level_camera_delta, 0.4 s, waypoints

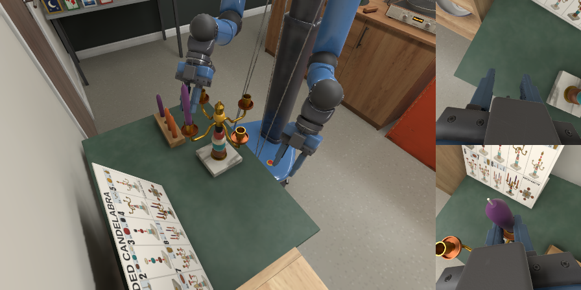R -86 451 515, -22 74 -63, -94 0 33, 20. L 195 550 375, -33 87 -37, -75 -1 66, 43. Base. Camera 1519, 0 77 64, 100 0 0

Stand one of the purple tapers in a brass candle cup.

R500510500500500500492 L500500500 B500500500
